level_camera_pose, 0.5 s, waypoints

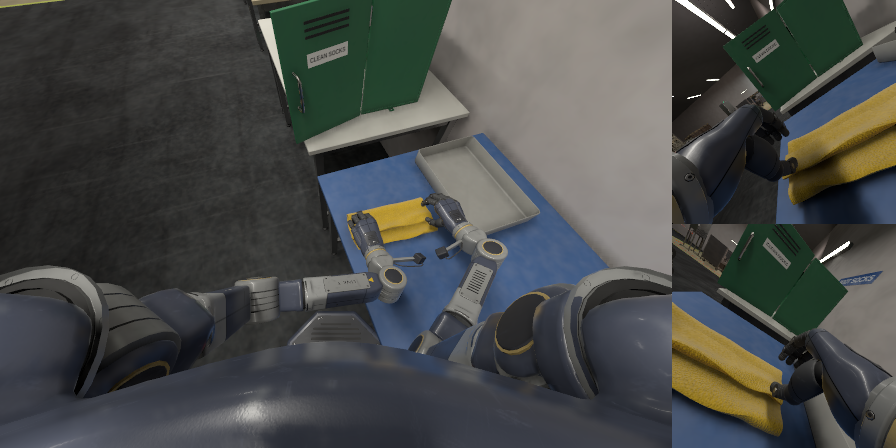R 306 646 390, -19 83 53, -23 -56 80, 37, tips 15 21 124, 21 73 125, 4 73 126, -13 74 121, -27 76 109. L 91 646 329, -11 83 54, 23 55 -80, 37, tips 15 -21 124, 21 -73 125, 4 -74 125, -13 -72 121, -28 -74 109. Base. Head 0 62. Camera 716, 0 88 47, 100 0 0
R576662347481583553477444580037t500500500i500500500m500500500r500500500l500500500 L523661332489583554523555420037t500500500i500500500m500500500r500500500l500500500 B500500500 E500500

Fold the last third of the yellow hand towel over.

R575662350484595529474468591023t501512498i500493499m500496499r500495500l500495500 L524661335498595532527532409027t500491499i500505500m500503500r500504500l500504500 E500499
